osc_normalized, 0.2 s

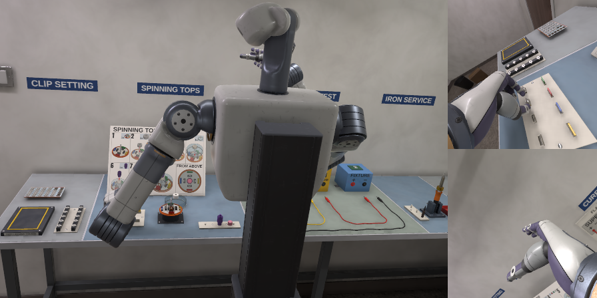R 571 -32 1430, 50 86 11, 86 -51 8, 96, tips 15 -12 123, 21 106 124, 4 106 125, -13 107 122, -28 104 102. L 383 447 841, 19 6 -98, 7 -100 -5, 11, tips 15 -28 125, 15 -65 126, 7 -44 74, -10 -40 66, -22 -39 59. Base. Camera -884 260 1594, 92 -14 -35, -13 -99 8

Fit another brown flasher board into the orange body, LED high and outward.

[0.000, 0.000, 0.000, 0.000, 0.000, 0.000, -1.00, 0.000, 0.000, 0.000, 0.000, 0.000, 0.000, 0.000, 0.000, 0.000, 0.000, 0.000, 0.000, 0.000, 0.000, 0.000, 0.001, 0.002, -0.007, 0.000, 0.000, 0.000, 0.77, 0.000, 0.000, 0.000, 0.000, 0.000, 0.000, 0.000, 0.000, 0.000, 0.000, 0.000, 0.000, 0.000, 0.000, 0.000, 0.000, 0.000, 0.000]
